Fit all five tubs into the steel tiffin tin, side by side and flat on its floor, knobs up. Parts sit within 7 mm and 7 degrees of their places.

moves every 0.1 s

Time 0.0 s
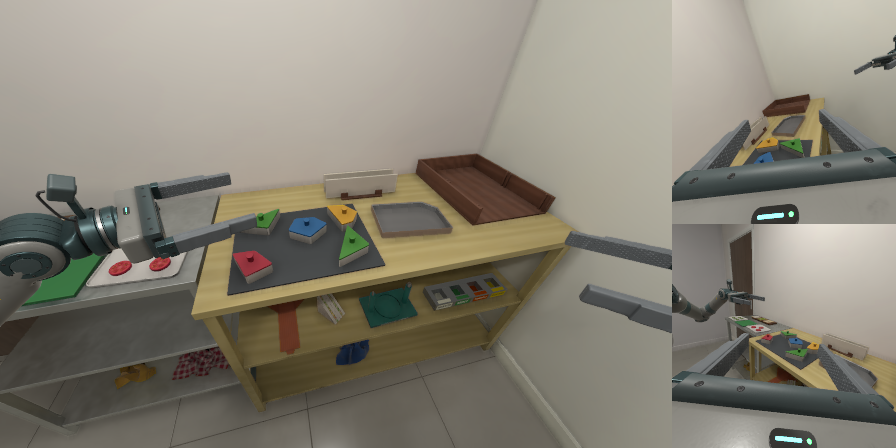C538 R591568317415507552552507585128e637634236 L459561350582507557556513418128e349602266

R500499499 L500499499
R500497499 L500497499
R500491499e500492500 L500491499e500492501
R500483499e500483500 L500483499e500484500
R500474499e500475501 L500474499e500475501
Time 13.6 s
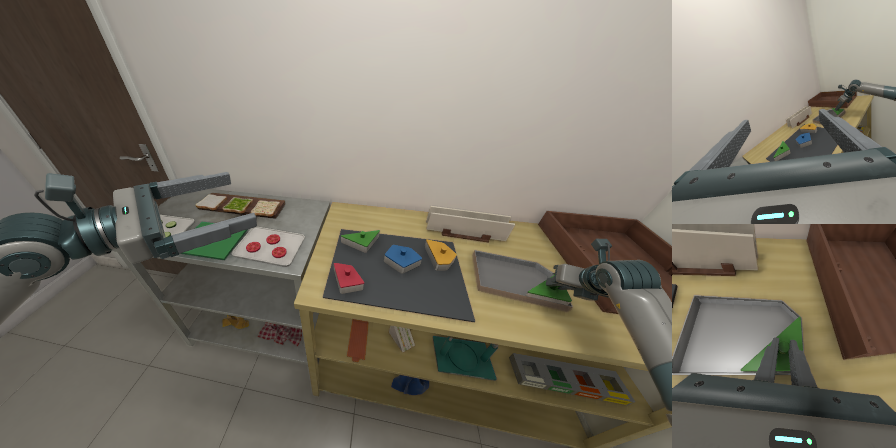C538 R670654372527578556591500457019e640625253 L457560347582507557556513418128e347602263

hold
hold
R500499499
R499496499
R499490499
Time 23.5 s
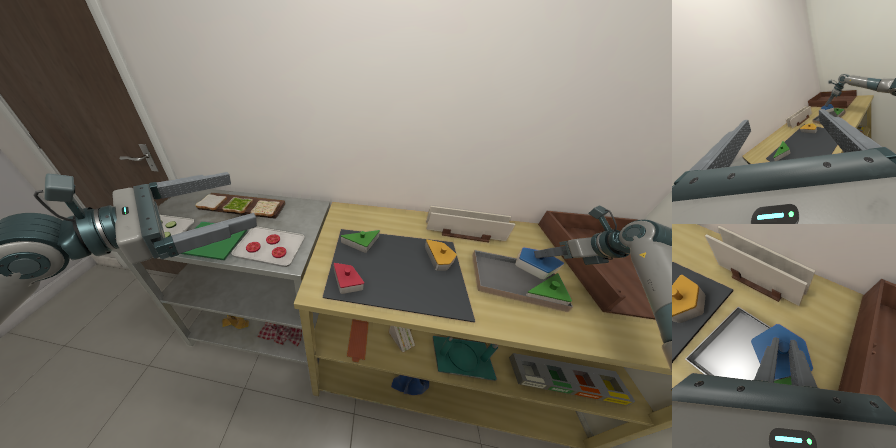C538 R668644393491579561599500514019e642608275 L457560347582507557556513418128e347602263

hold
R499498499500500500500
hold
R500500499
R500502499
R500505498
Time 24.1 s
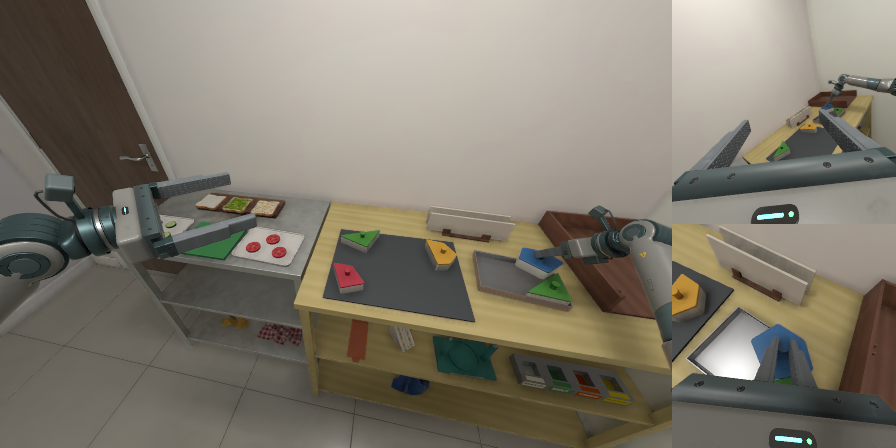C538 R668644393491579561599500514019e642608275 L457560347582507557556513418128e347602263

R500506498
R500507498
R500506499
R500506499
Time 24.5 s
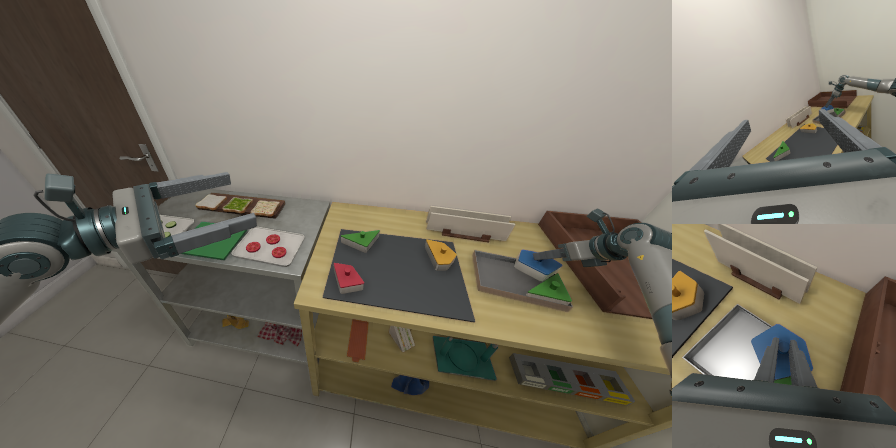C538 R668646393491579561599500514019e642609275 L457560347582507557556513418128e347602263

R499506499
R499506499
R499506499
R500506499
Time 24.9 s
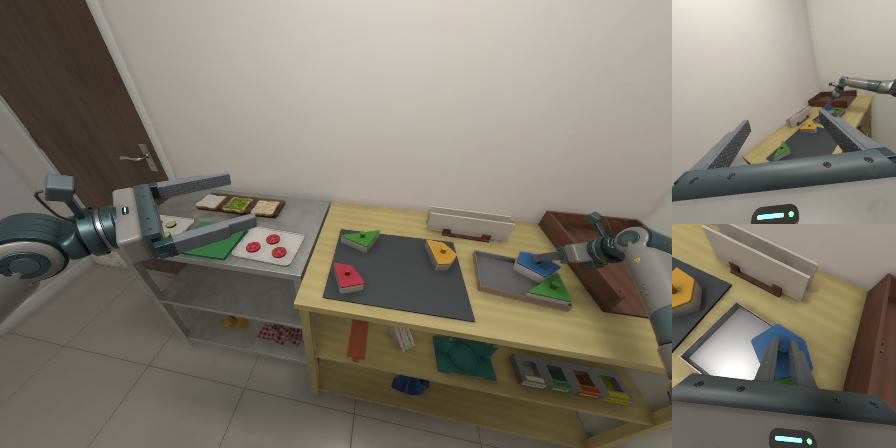C538 R668649393491579561599500514019e641610275 L457560347582507557556513418128e347602263

R500506499
R500507499
R499507499
R499507499
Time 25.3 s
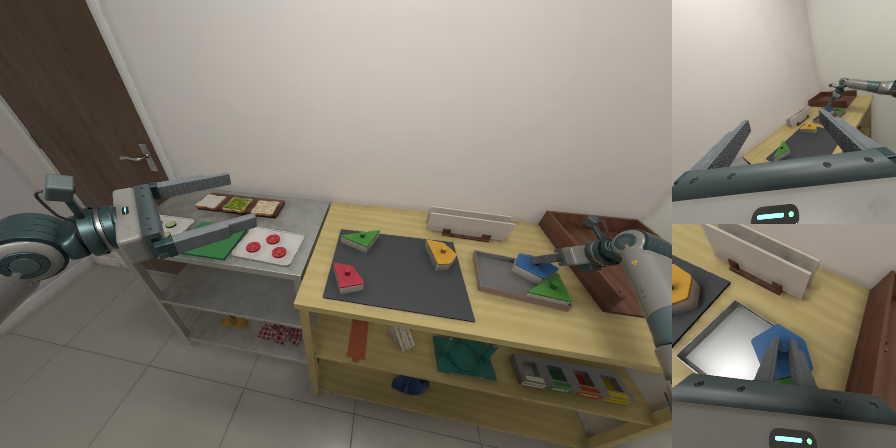C538 R668651393491579561599500514019e641611275 L457560347582507557556513418128e347602263

R500506499
R500506499
R500506499
R499505498
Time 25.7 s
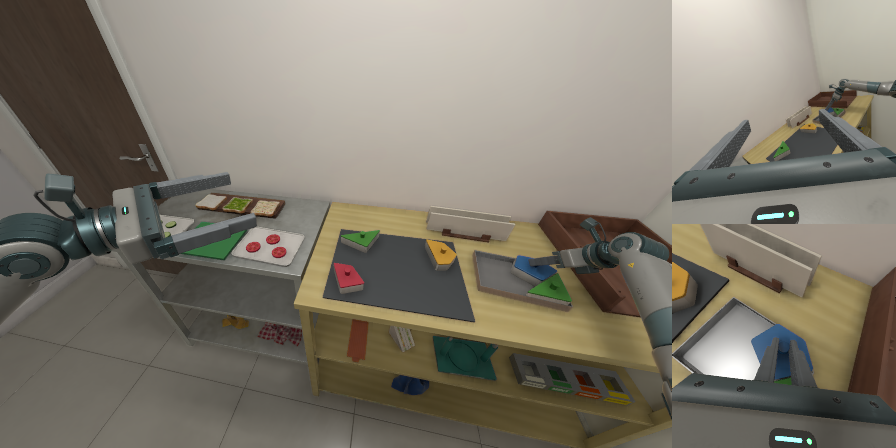C538 R668654394491579561599500514019e640611275 L457560347582507557556513418128e347602263

R499503498
hold
hold
R500500499500500500526
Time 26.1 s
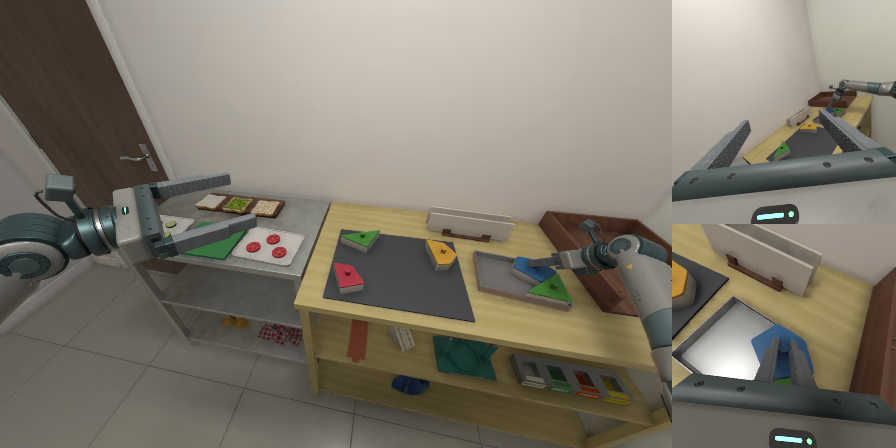C538 R668655393491579561599500514019e640612275 L457560347582507557556513418128e347602263

hold
hold
hold
R499495499
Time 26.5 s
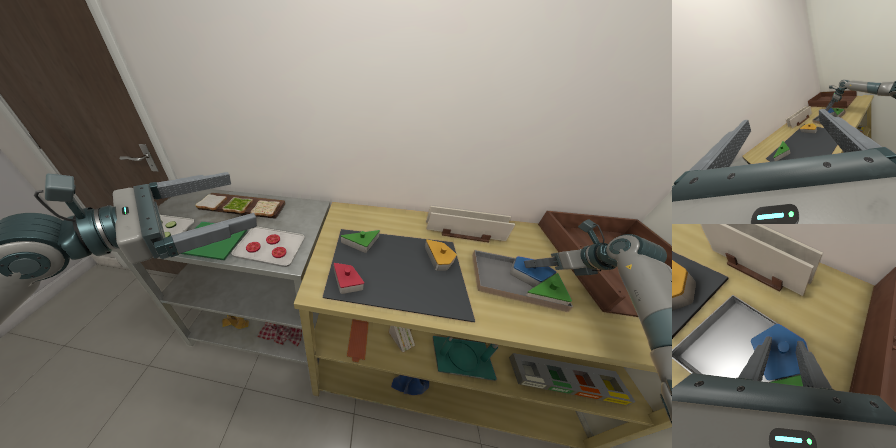C538 R668655393491579561599500514045e640612275 L457560347582507557556513418128e347602263

R499490499
R498480499
R496468500500499500500
R487459501500496500500e503489507
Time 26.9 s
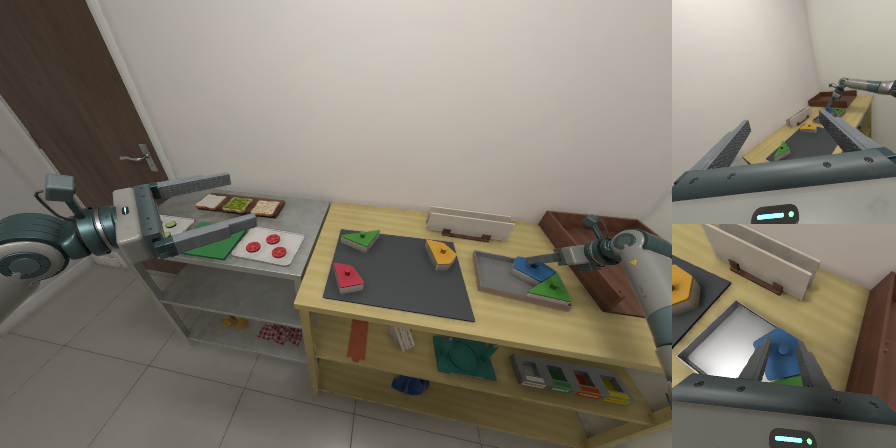C538 R667649394491579561599500515045e641610274 L457560347582507557556513418128e347602263

R475456504500493500500
R459463508500488500500
R445475511500484500500
R435486513500481500500
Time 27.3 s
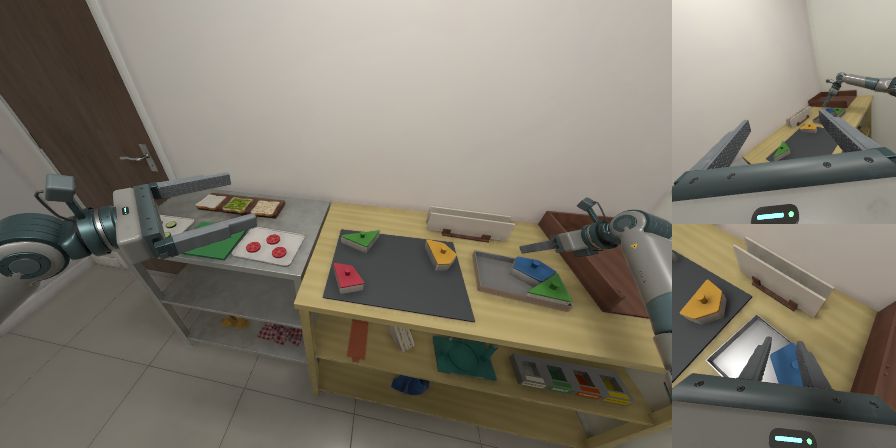C538 R658639396485579560597500524045e641608277 L457560347582507557556513418128e347602263

R430493513500480500500
R427496514500479500500e480505524
R426498513500478500500e477505527
R426499514500478501500
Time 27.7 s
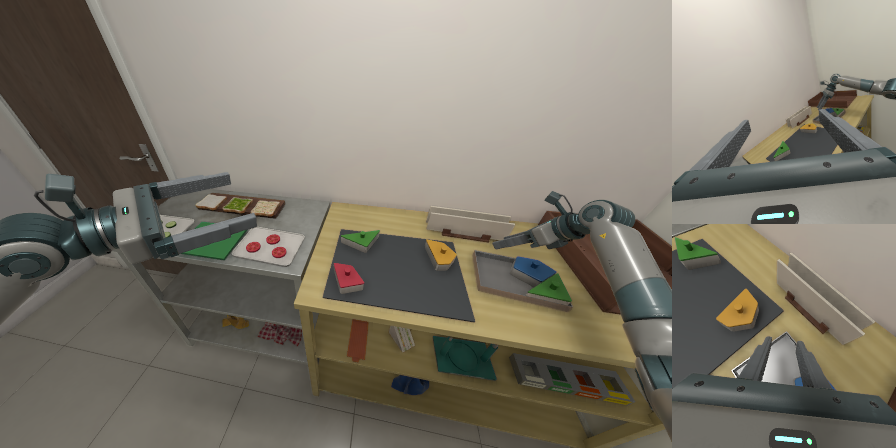C538 R633638401471579554588500547045e636609283 L457560347582507557556513418128e347602263

R426501513500478501500
R428503513500479500500
R429507512500479500500
R436509511500481500500
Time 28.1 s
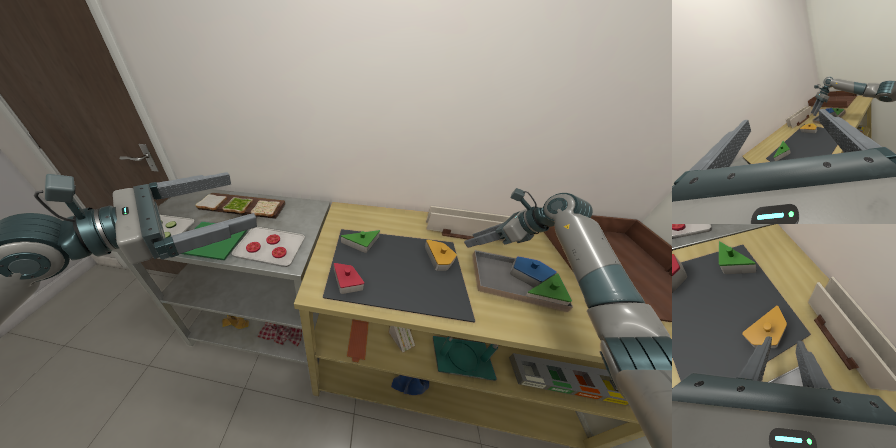C538 R612640405460579546576500566045e629610291 L457561347582507557556513418128e347602263

R446512509500484500500e473503524
R461510506500489500500
R476508503500493500500
R487505501
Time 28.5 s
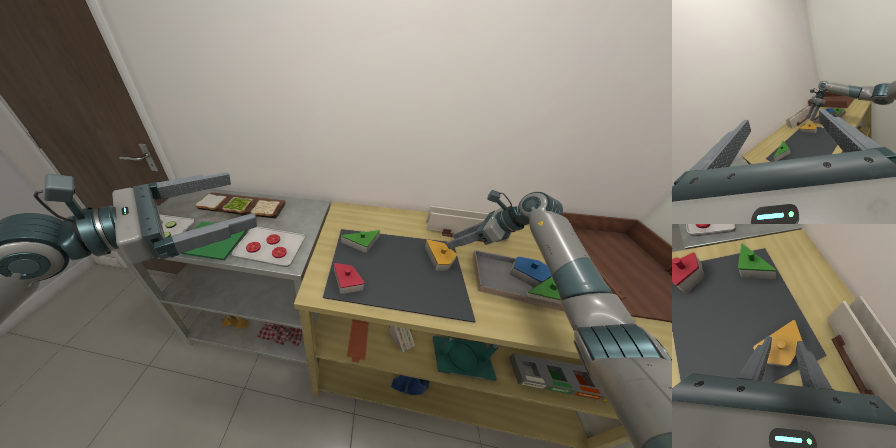C538 R600643407455579541567500574045e623610297 L457561347582507557556513418128e347602263

hold
hold
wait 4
R501499498
hold
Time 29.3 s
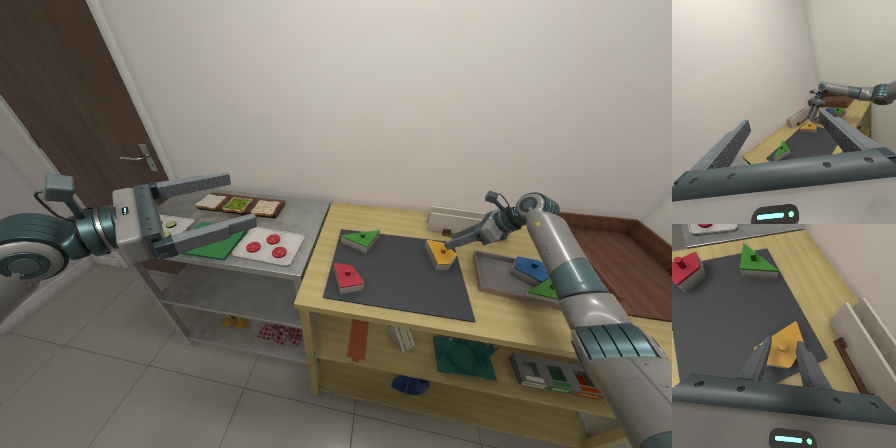C538 R599644407454579541566500575045e622611298 L457561347582507557556513418128e347602263

hold
R500504500
R498510501
R496517503
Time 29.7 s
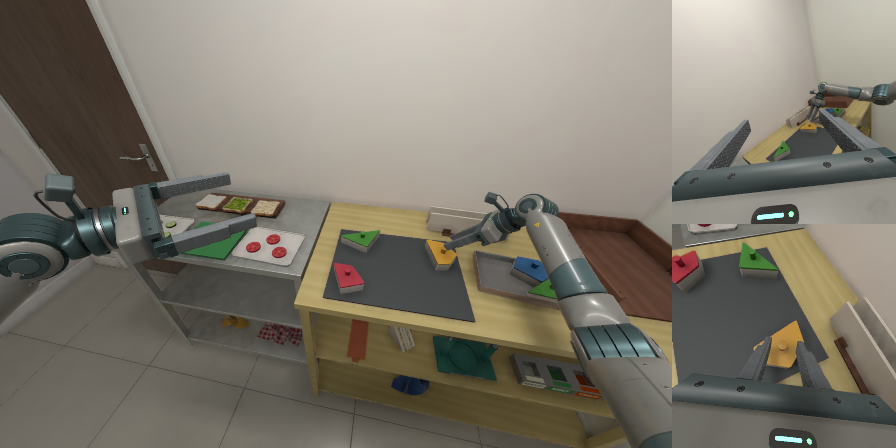C538 R599645408454579541566500575045e622611298 L457560347582507557556513418128e347602263

R495521504
R494522504
R495520503
R497515502
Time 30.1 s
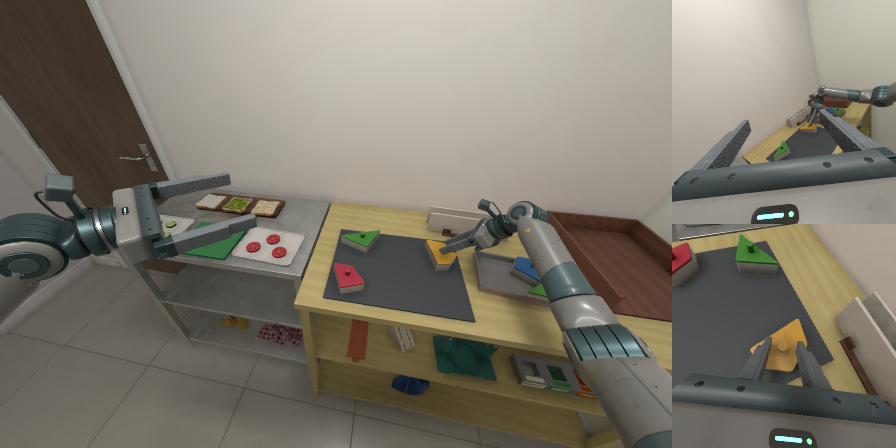C538 R597652409454579540566500575045e619613298 L457561347582507557556513418128e347602263

R498510501501500500500
hold
hold
hold
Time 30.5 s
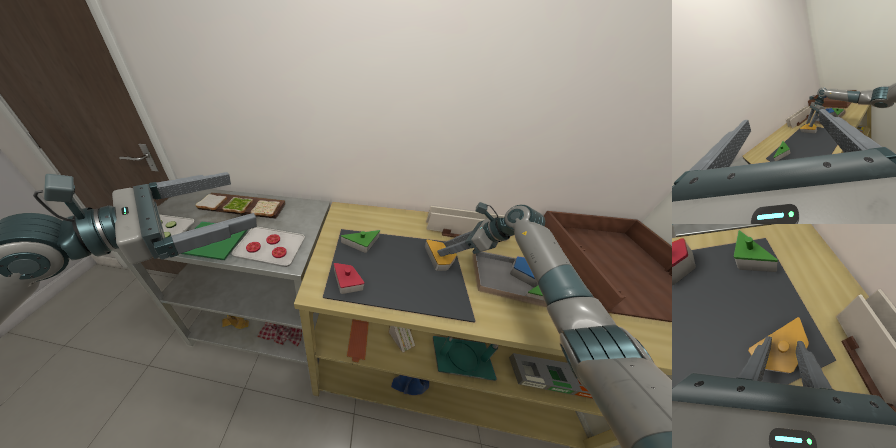C538 R596654410454579541566500575045e619614298 L457560347582507557556513418128e347602263

hold
R500499499500500500460
R500499499500500500460
R500499499500500500472
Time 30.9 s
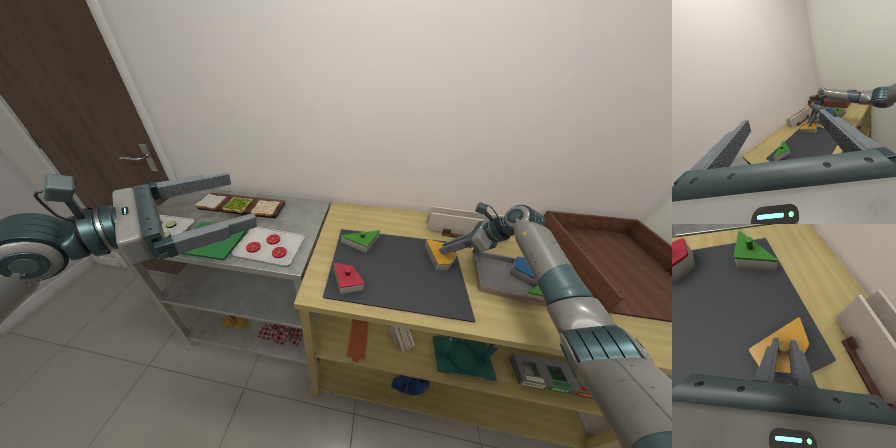C538 R596654410454579541566500575019e619614298 L457561347582507557556513418128e347602263

hold
R500498499
R500492499
R500484499
R502469499500502500500
R504457498500504500500e506489504
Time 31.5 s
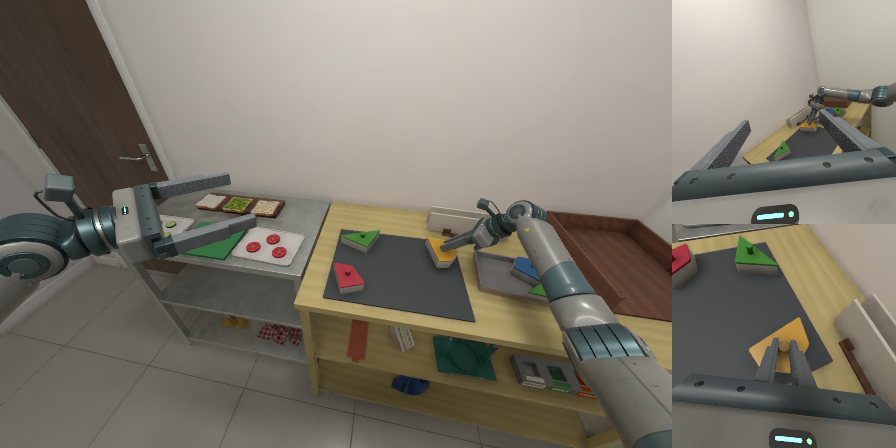C538 R596649410455579541567500574019e619612298 L457560347582507557556513418128e347602263

R509450498500509501500e508490501
R513452498500514501500
R517463499500520500500
R519476499500523500500
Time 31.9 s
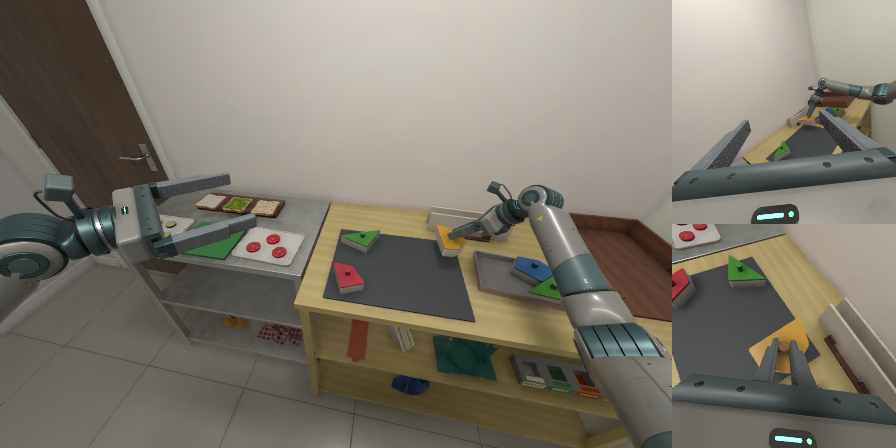C538 R600637410460579546575500566019e622610298 L457560347582507557556513418128e347602263

R521488499501526500500
R523494498501526500500
R523498498501527500500
R523498498500527500500
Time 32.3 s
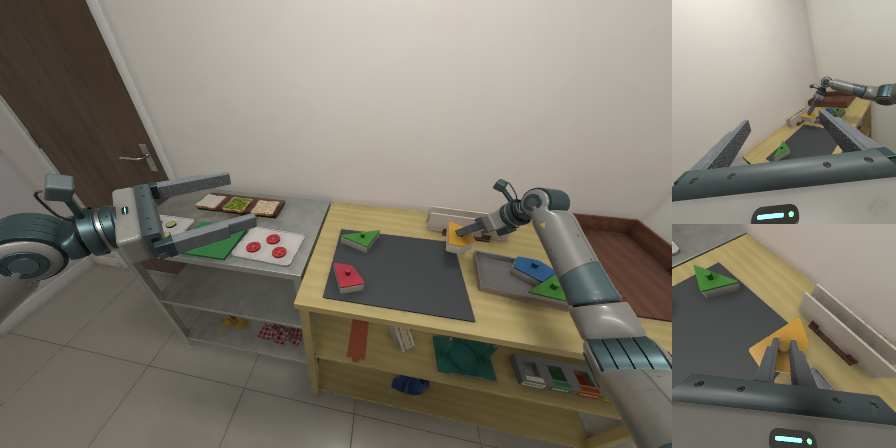C538 R606634410474579556590500543019e625613293 L457560347582507557556513418128e347602263

R523499497500527500500e497511493
R524498497500527500500
R524499496500527500500
R524498497500527500500
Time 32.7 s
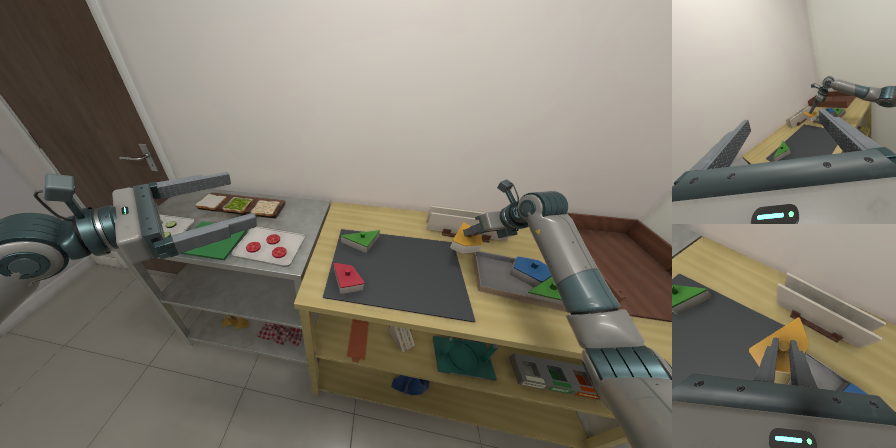C538 R614634409493579561599500512019e624616291 L457560347582507557556513418128e347602263

R523498496501527500500
R523499496501527500500
R523499495500527500500
R523499495500527500500e499496504
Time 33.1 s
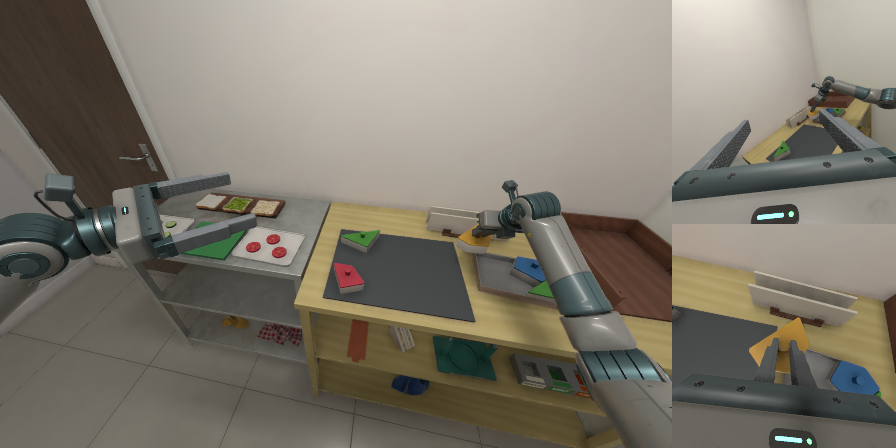C538 R621634408510579561599500484019e623618291 L457560347582507557556513418128e347602263

R523498495500527500500e507487505
R524498494500527500500e513481504
R524498494500526500500e514477506
R524498493500526500500e513475508
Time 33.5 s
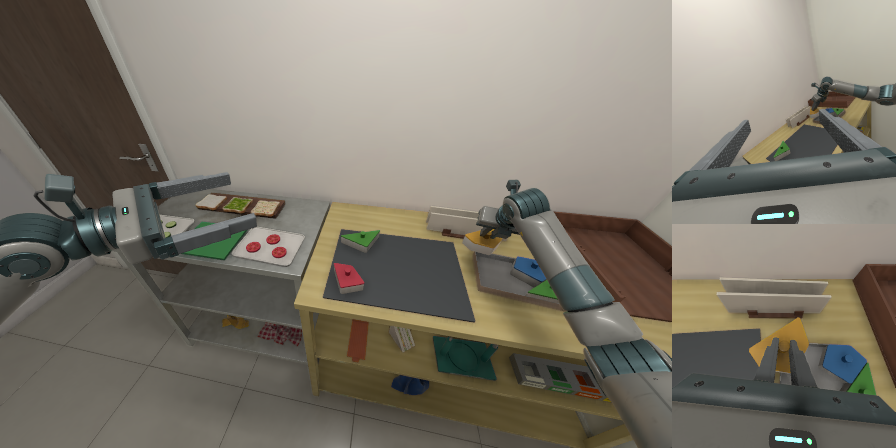C538 R628634407527579555590500457019e625614292 L457561347582507557556513418128e347602263

R523499493500527500500e511474510
R522499493500527500500e509473512
R523501493500527500500e506473514
R522504492500527500500e503474515
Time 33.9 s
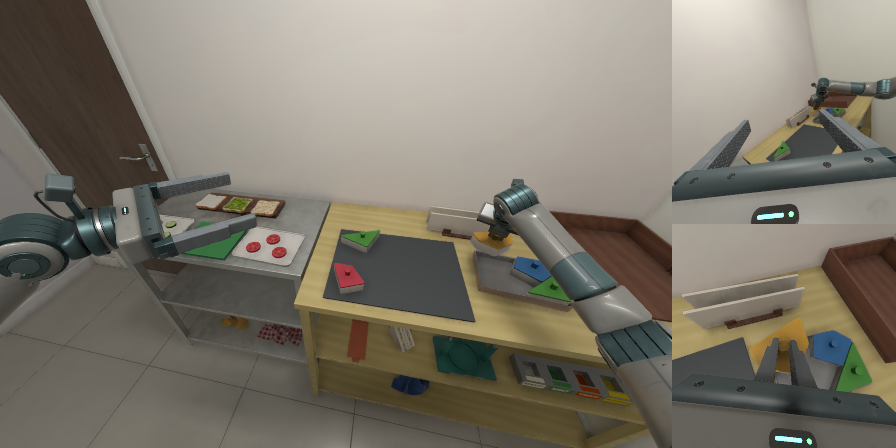C538 R635634405541579545574500433019e629606295 L457560347582507557556513418128e347602263

R522510492500526500500e499479515
R521515492500525500500e496483514
R518520493500521500500e495487513
R514520494501517500500e496489511
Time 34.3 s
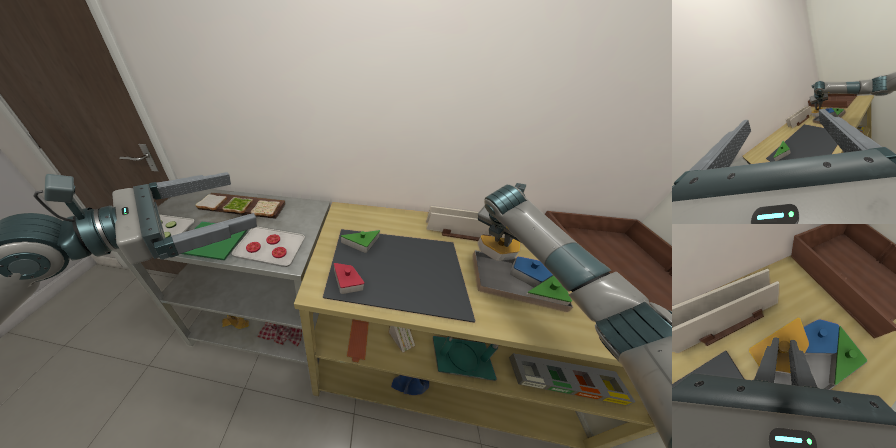C538 R641640403551579533555499416019e629600299 L457561347582507557556513418128e347602263

R509517496501511500500e497492508
R505512497501507500500e499493505
hold
hold
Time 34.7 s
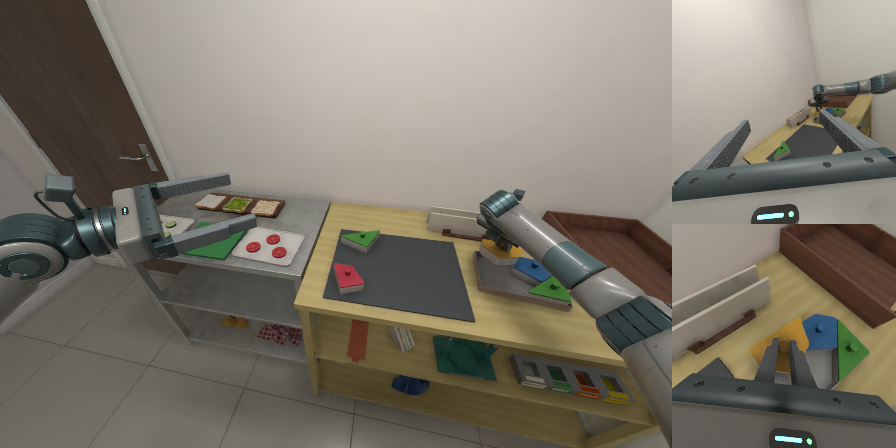C538 R643644402554579530548500412019e629597300 L457561347582507557556513418128e347602263

hold
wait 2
R500500498
R500502498e499498502
R499505497500500499500e500496502
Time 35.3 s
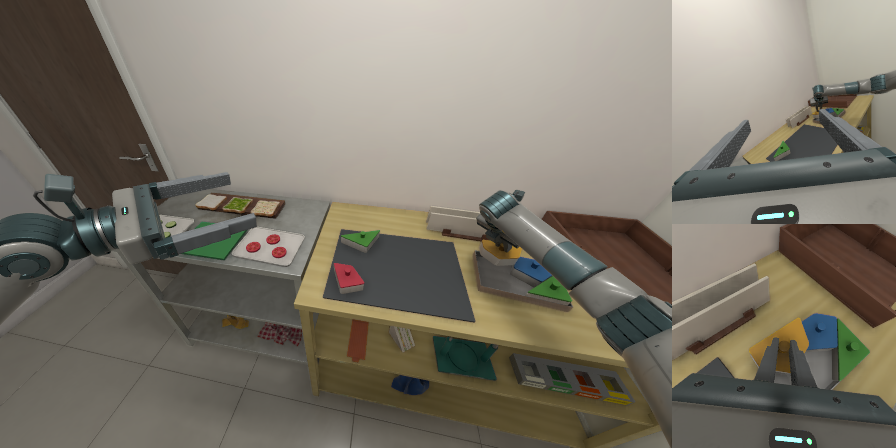C538 R643644402554579529548500412019e629597300 L457561347582507557556513418128e347602263

R499506498e500495503
R500506498e501494503
R500506498e501495503
R500506498e501494503
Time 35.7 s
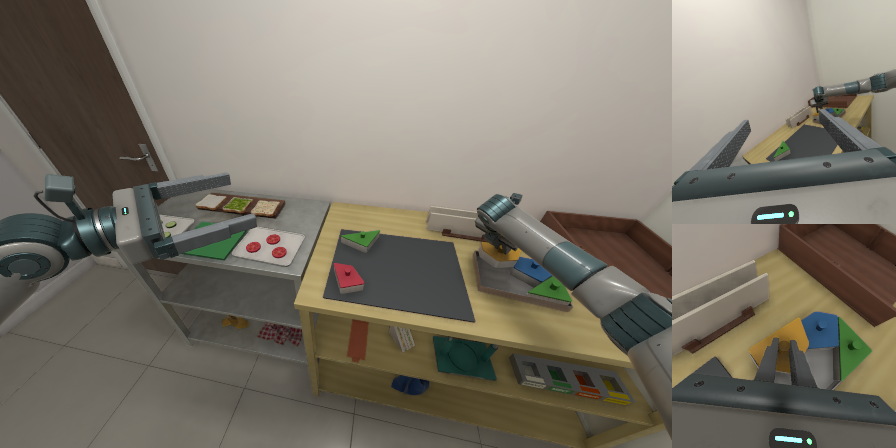C538 R643647402555578529548499412019e630596300 L457561347582507557556513418128e347602263

R500506499e500495503
R500506499e499496503
R500506499
R500506498
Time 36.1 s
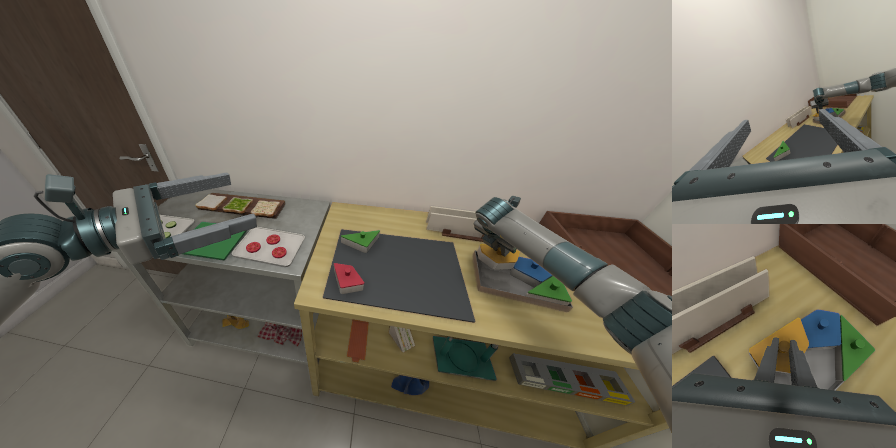C538 R643649402555578529548500412019e630594300 L457561347582507557556513418128e347602263

R500506498
R500506498
R500506499
R500506499
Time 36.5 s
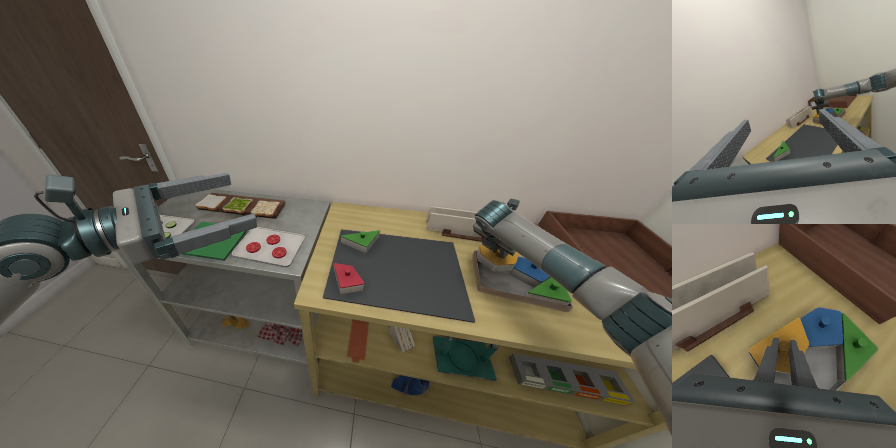C538 R643651402555579529548500412019e630595300 L457561347582507557556513418128e347602263

R500506499
R500506499
R500506499
R500506499
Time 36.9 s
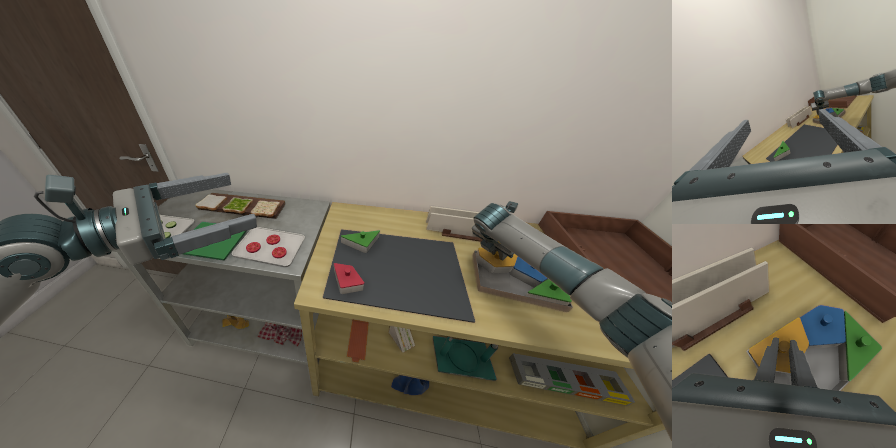C538 R643654402555579529548500412019e630596300 L457561347582507557556513418128e347602263

R500506499
R500505499500500500500
hold
hold
hold
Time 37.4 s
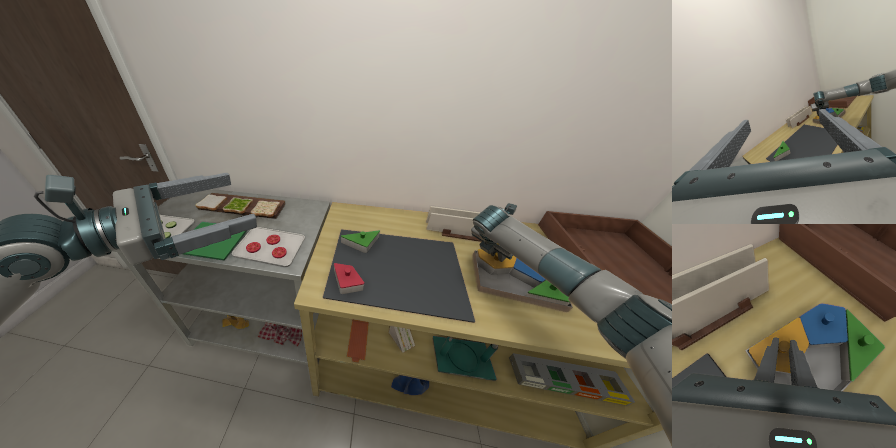C538 R643655402555579529548500412019e629597300 L457561347582507557556513418128e347602263

R500501499500500500526
hold
hold
hold
